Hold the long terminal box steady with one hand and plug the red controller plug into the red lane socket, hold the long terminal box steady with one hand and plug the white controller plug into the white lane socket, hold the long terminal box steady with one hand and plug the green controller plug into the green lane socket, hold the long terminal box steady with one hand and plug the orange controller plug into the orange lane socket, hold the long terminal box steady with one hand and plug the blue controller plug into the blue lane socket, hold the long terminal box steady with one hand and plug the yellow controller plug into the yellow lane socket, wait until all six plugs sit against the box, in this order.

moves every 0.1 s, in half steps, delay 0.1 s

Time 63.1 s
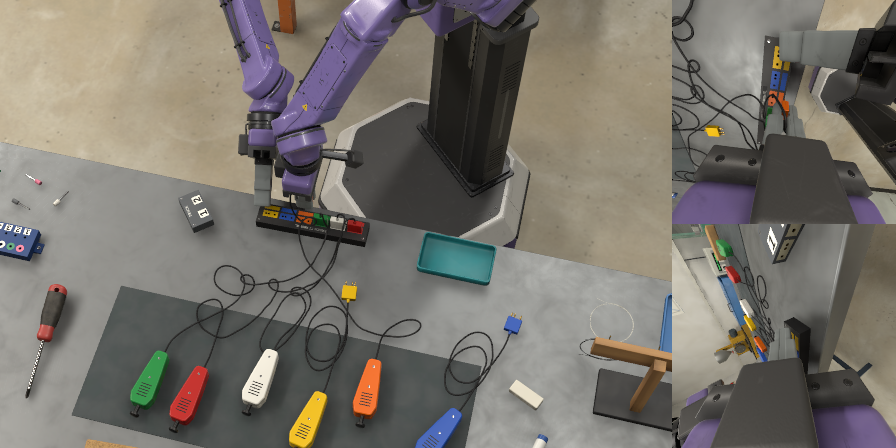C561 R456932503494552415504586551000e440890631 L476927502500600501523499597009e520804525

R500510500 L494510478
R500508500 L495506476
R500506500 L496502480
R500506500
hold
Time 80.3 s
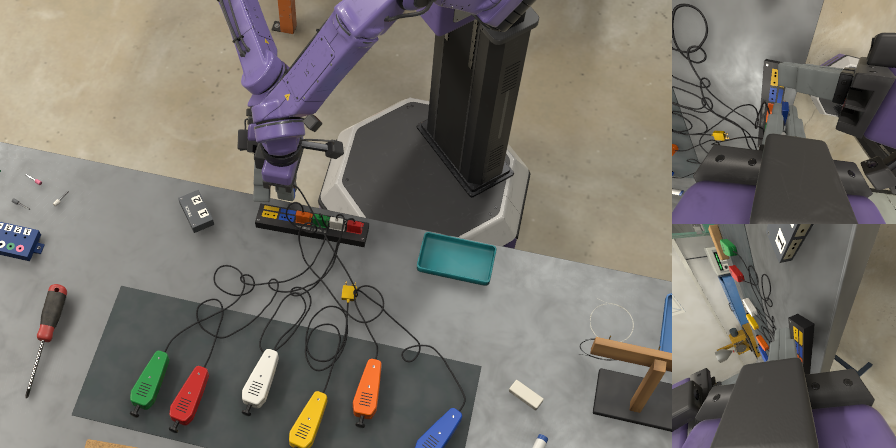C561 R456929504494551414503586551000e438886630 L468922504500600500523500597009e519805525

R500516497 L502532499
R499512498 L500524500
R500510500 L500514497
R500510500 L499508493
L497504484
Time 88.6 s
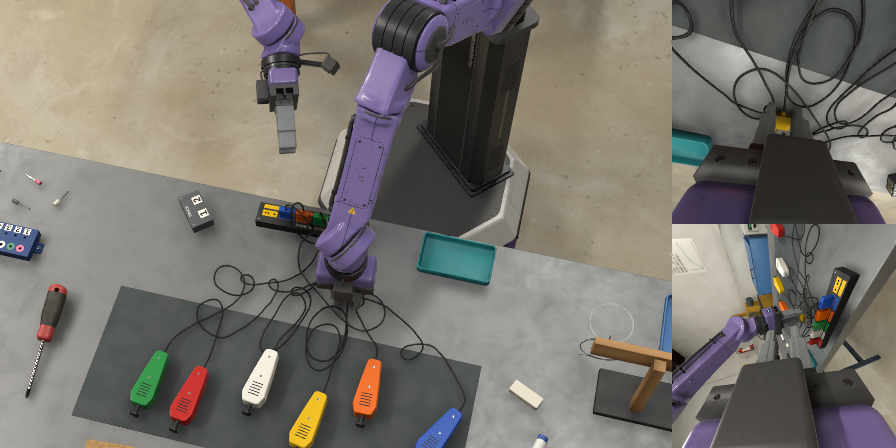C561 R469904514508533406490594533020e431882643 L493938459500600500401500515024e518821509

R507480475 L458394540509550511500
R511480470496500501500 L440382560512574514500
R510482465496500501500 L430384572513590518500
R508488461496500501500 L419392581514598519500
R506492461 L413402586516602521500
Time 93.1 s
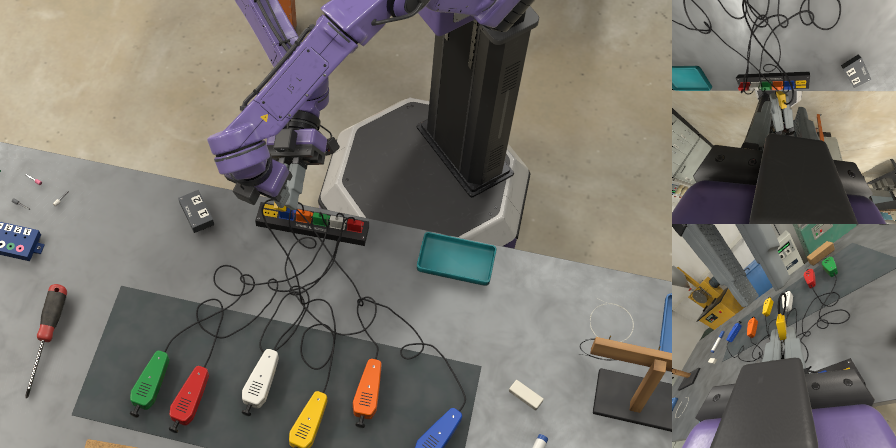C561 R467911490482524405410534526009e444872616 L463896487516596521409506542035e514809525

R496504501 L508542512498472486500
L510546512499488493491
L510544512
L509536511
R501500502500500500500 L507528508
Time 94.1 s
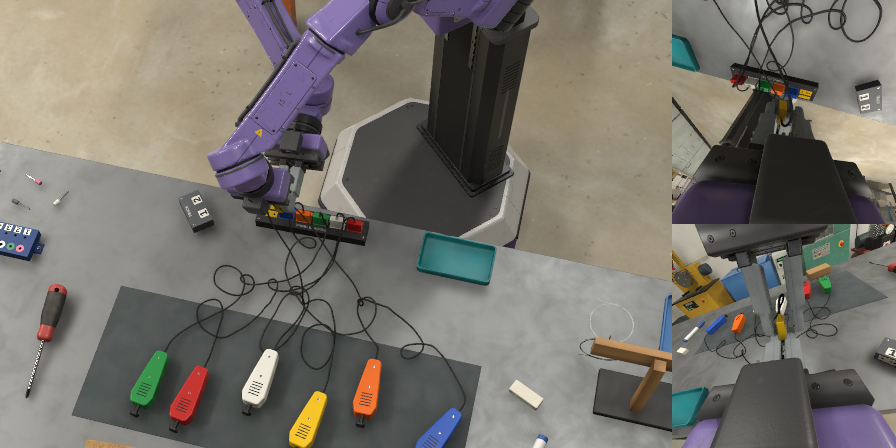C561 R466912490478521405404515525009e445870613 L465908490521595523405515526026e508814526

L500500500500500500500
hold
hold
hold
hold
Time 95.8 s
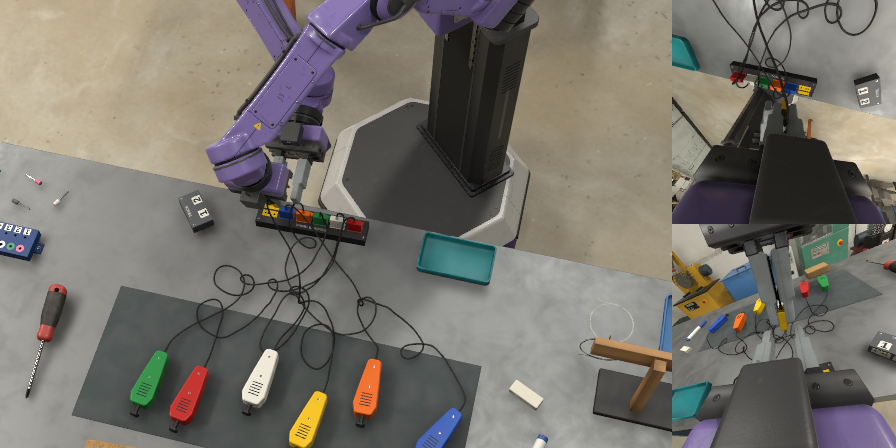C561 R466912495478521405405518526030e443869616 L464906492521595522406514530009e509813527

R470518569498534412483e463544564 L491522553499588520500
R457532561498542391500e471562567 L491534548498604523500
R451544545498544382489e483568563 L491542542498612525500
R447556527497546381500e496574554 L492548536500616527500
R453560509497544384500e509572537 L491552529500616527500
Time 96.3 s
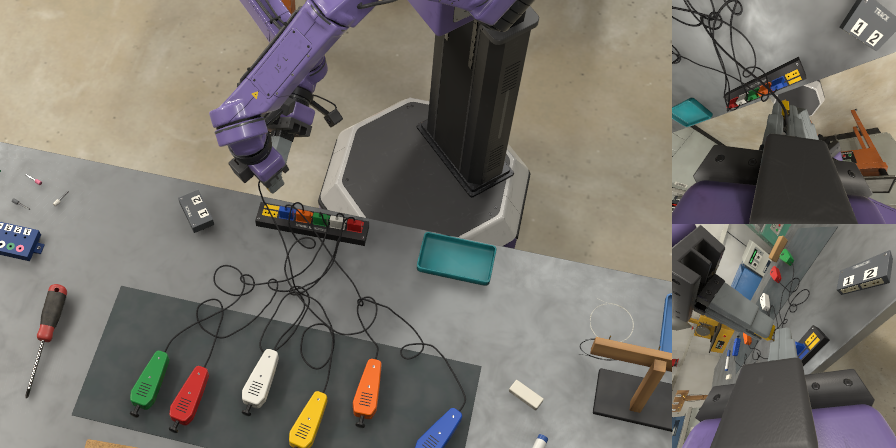C561 R459917508474537411445570545000e436877628 L462912503516598508443503582009e511807532

R461558494498542391500e520566520 L491550521500616527500
R477548486498532415500 L492542512500604524500
R486534483498520446500 L495530507499584520500
R495520488499510474500 L497518503499556514500
L498508501499530508500
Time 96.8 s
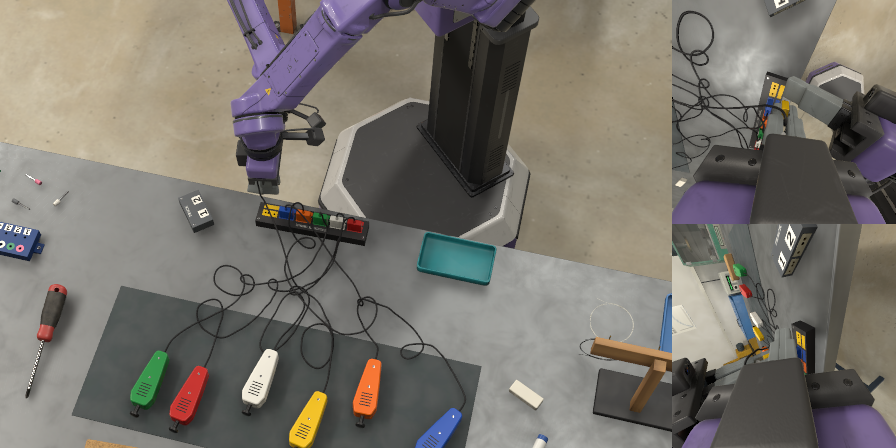C561 R453927507480550416507586550000e439889632 L461920506503600501509499600009e515806527

R499502498 L500502500500512503500
hold
hold
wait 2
R499510496 L501512502
R498522491 L501526502
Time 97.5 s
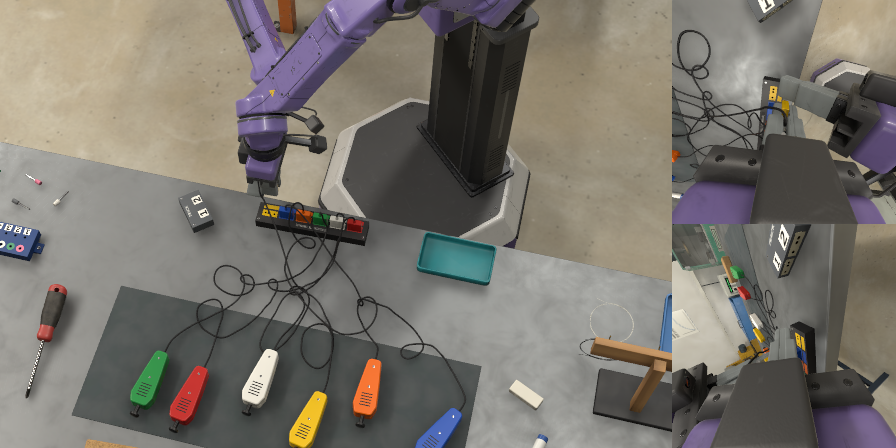C561 R453928506481551416511586550000e440890632 L461921506500600500522500598009e517806525

R496528490 L502536499
R499524493 L498538494
R499518496 L498532489
R502512499 L496522483
R500510500 L496512477
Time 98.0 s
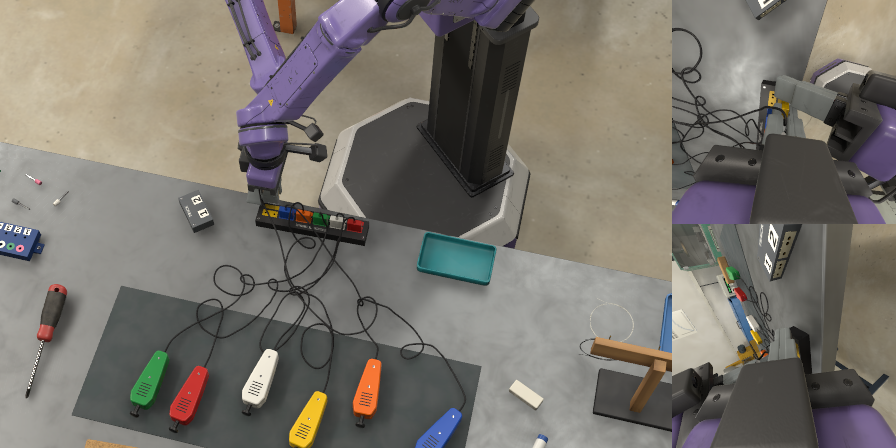C561 R452932504481551416511586550000e442892631 L460928505500600500522500598009e514810524

R500508500 L495504476
R500506500 L496500480
hold
L499500496
hold
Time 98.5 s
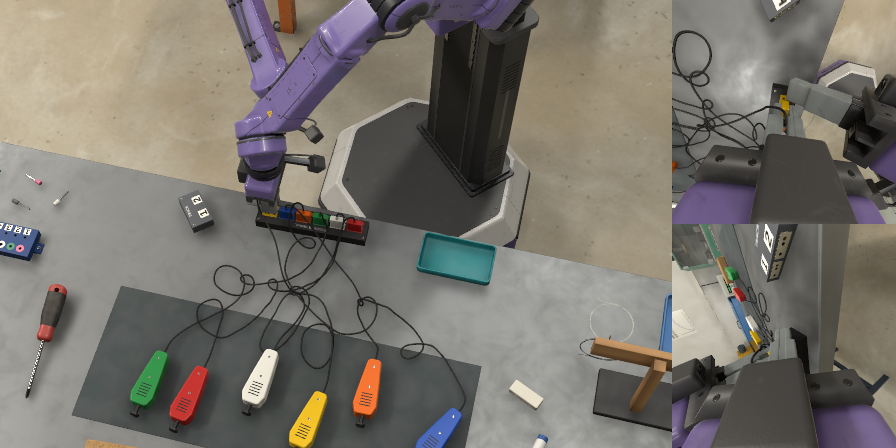C561 R452933504481551416511586549000e442892631 L460929501500600500522500598009e513812521

hold
R500508500
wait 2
R500510500503500500500
L499502498500502500500
hold
L499504498
L499508498
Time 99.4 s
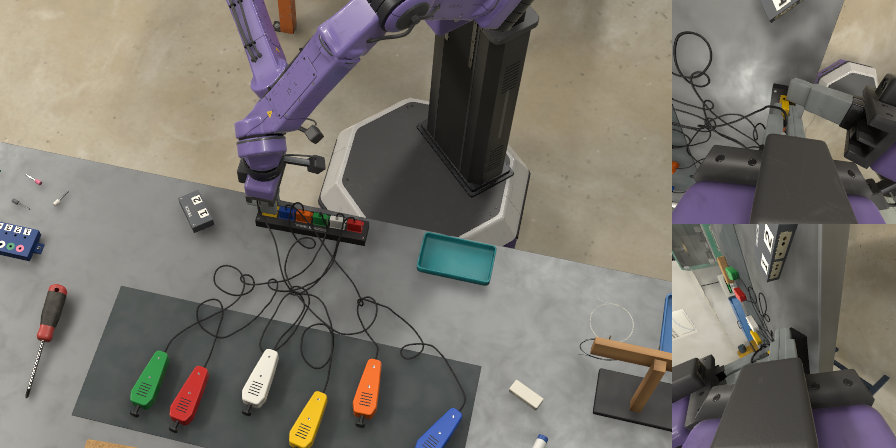C561 R452933504481550416511586549000e442892631 L460929501500600500523500597009e513813521

L499510498
L499512498
L501516502
L503518500500500497500
L503520500
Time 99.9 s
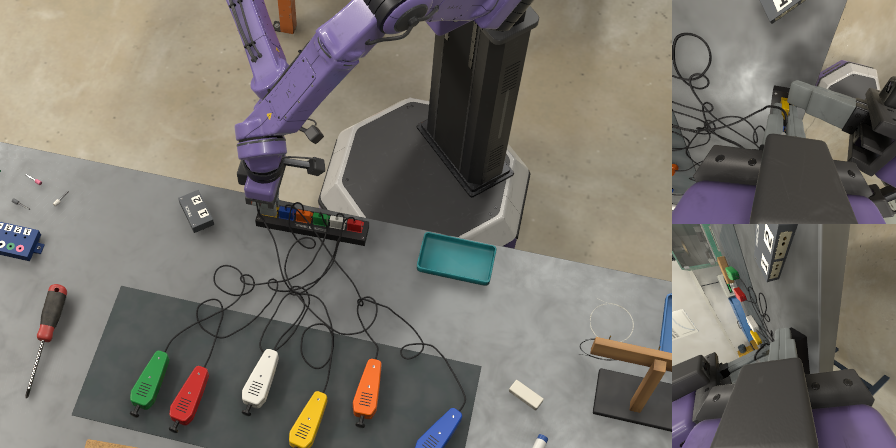C561 R452933504481550416511586549000e442892631 L459930501499600500523501597009e512813521

L503522500
L503524500
L503522500
L503524500
L503526500
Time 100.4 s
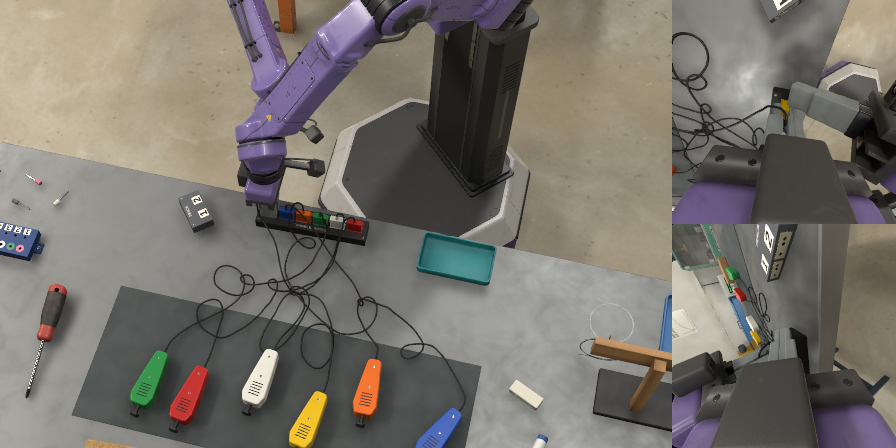C561 R452933504480550416511586549000e442893630 L459932501499600499522501597009e511815521

R497502497500500500500 L499502498502500499500
hold
hold
L500502500
hold
hold
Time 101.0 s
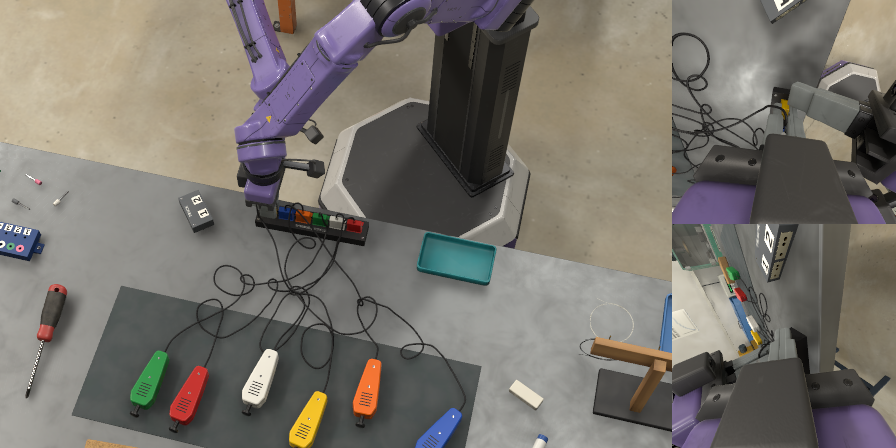C561 R452933504480550416511587549000e442893631 L459932501499600500522500597009e512815521

L503502503500502497514
hold
L501502502
hold
L502492499
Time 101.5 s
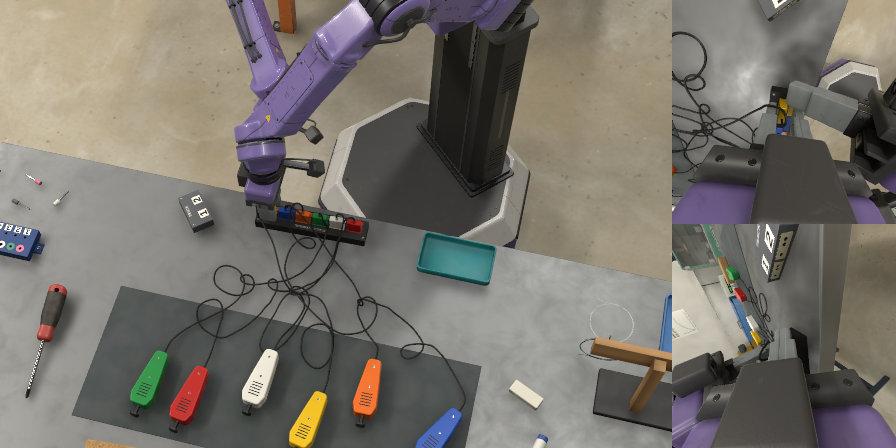C561 R452933504481550416511587549000e442893631 L460932501501600500523500597023e511815521

L502478499
R500494503 L507454499
R499480511 L515434503
R497456521 L528422505500500500515
R492430533 L545420509
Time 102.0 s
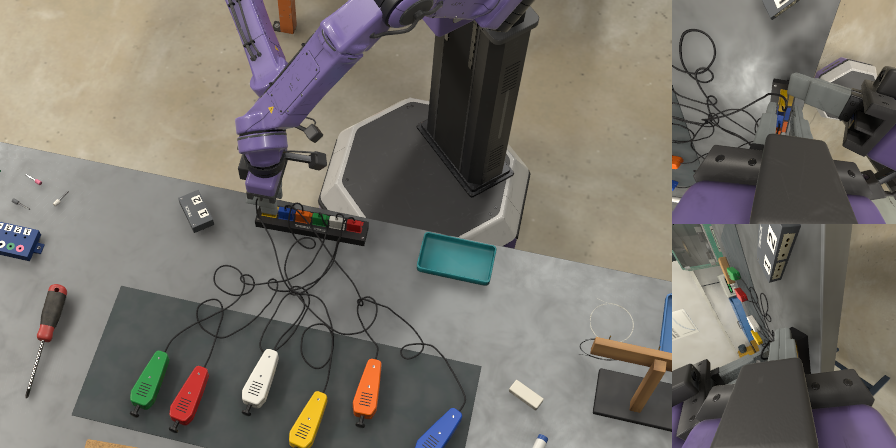C561 R452933504480550416511586549000e442892631 L461926501500600500523500597023e515810522

R486416542500500500524 L559428510500500500514
R477410547e456454544 L570442511
R470412547500500500540e458454547 L569458509502500499508
R464416547500500500524e463454548 L556474510
R466428540500500500520e469458543 L538486507
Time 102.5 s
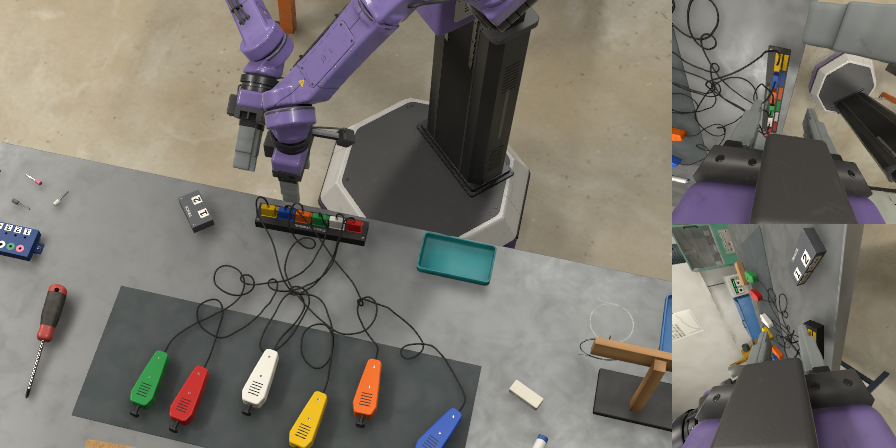C561 R448915514480550416511587549049e433884638 L473911503500600500523500597060e528799526

R471446531
R480464520
hold
L502500499
hold
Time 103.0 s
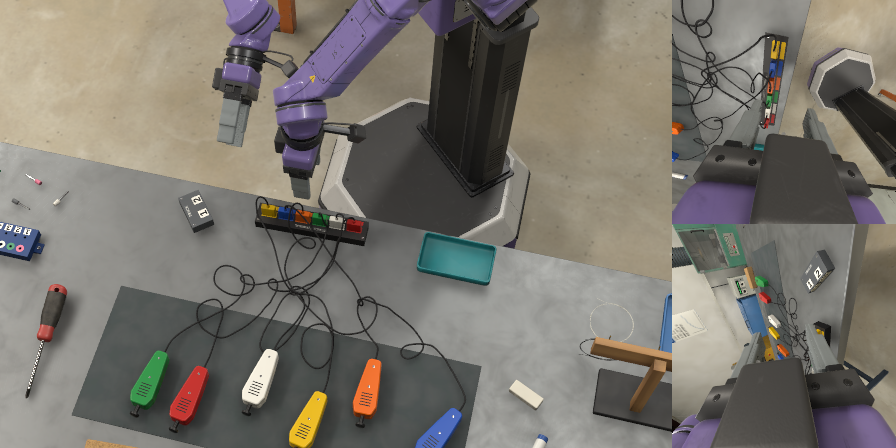C561 R443906519480550416511587549060e429877645 L477910504500600500523500597060e532796526

hold
hold
hold
hold
R500500500
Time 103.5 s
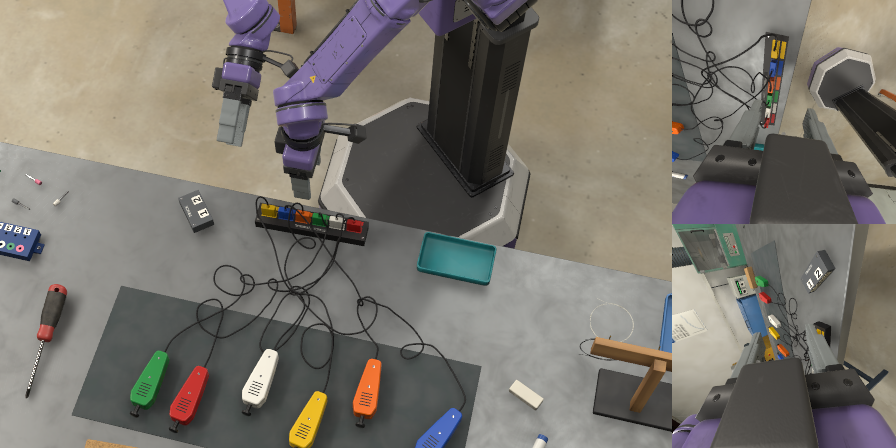C561 R443906519480550416511587549060e428877645 L477910504500600500523500597060e532796526

hold
hold
hold
hold
hold
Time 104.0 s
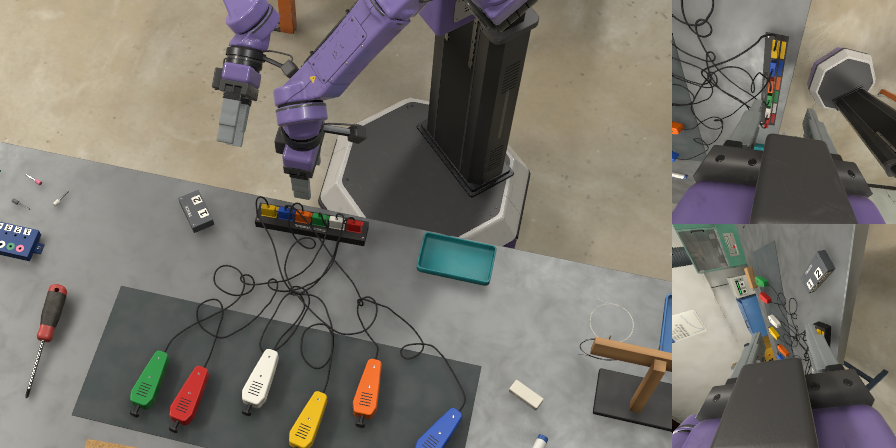C561 R443906519480550416511587549060e428877645 L477910504500600500523500597060e532796526

hold
hold
hold
hold
hold
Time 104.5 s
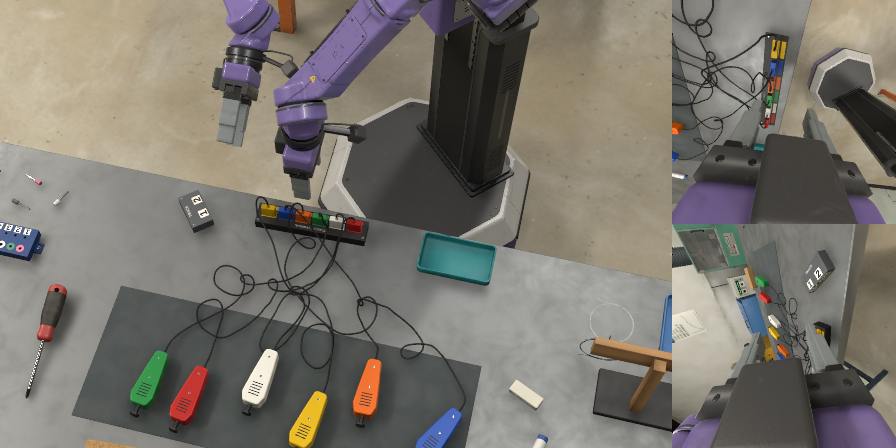C561 R443906519480550416511587549060e428877645 L477910504500600500523500597060e532796526

done
